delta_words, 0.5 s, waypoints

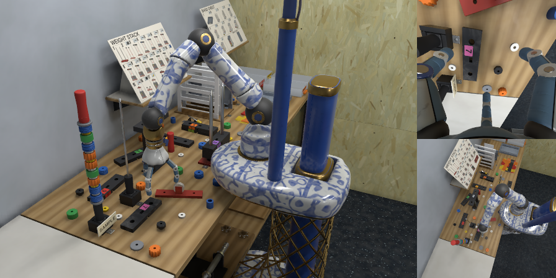R -187 812 1220, 0 100 1, 67 1 -74, 120, tips 0 -68 147, 59 34 147, -58 34 147. Base. Camera 955, 0 46 89, 100 0 0

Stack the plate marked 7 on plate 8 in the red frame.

R left 48 down 86 near 29 ccw 22 open 1t500500500i500500500m500500501 B500500500
